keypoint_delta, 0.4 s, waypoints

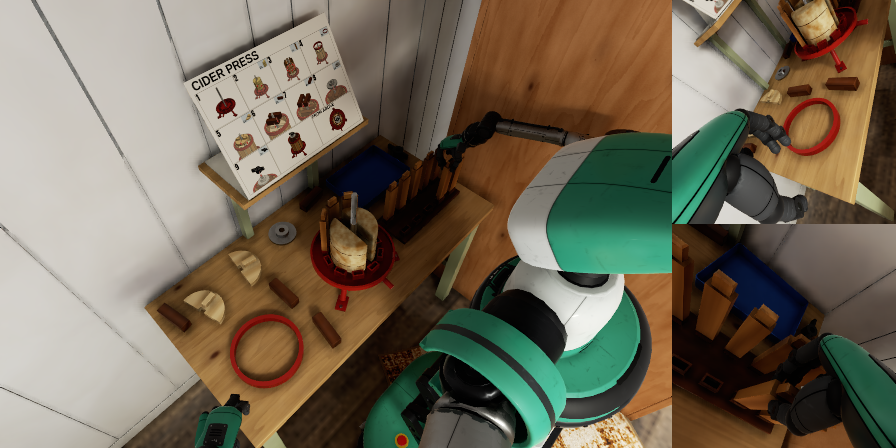R 353 978 966, 10 99 -9, -70 14 70, 13, tips 15 32 124, 23 60 126, 6 60 125, -10 41 61, -21 40 55. L -205 907 169, 0 99 12, -3 12 -99, 58, tips 15 -10 124, 24 -83 125, 6 -83 125, -10 -40 66, -21 -39 60. Base. Camera 1168, -1 80 60, 100 1 0

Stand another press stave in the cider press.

R473432468495502514510498491t502517495i498490497m500493496r500500497l500500497 L500501500499499495501499504t500500500i500500500m500500500r500500500l500500500 B500500501
